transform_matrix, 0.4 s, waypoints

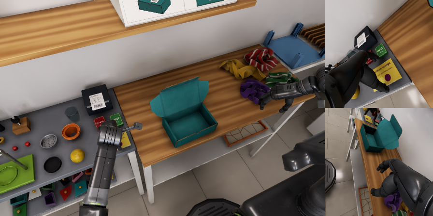R 373 -259 142, 0 0 -100, 65 76 0, 62, tips 15 8 124, 24 85 125, 6 85 125, -9 40 65, -21 39 60. L 558 380 40, 0 -1 -100, -100 0 0, 96, tips 15 8 124, 24 -102 125, 6 -102 125, -10 -41 66, -21 -39 59. Base. Camera 96 376 833, 54 -25 -81, -40 -92 1
right matrix: -0.762 0.648 0.000 0.373 0.648 0.762 -0.001 -0.259 -0.001 -0.001 -1.000 0.142; gripper: 0.062; thumb: 0.015 0.008 0.124; index: 0.024 0.085 0.125; middle: 0.006 0.085 0.125; ring: -0.009 0.040 0.065; little: -0.021 0.039 0.060
left matrix: -0.005 -1.000 0.004 0.558 -1.000 0.005 -0.005 0.380 0.005 -0.004 -1.000 0.040; gripper: 0.096; thumb: 0.015 0.008 0.124; index: 0.024 -0.102 0.125; middle: 0.006 -0.102 0.125; ring: -0.010 -0.041 0.066; little: -0.021 -0.039 0.059
base: 0.000 0.000 0.000

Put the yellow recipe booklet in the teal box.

right matrix: -0.762 0.648 0.001 0.374 0.648 0.762 -0.002 -0.259 -0.002 -0.001 -1.000 0.142; index: 0.024 0.086 0.125; ring: -0.010 0.040 0.066; little: -0.021 0.039 0.059
left matrix: -0.005 -1.000 0.003 0.557 -1.000 0.005 -0.005 0.379 0.005 -0.003 -1.000 0.011; gripper: 0.095
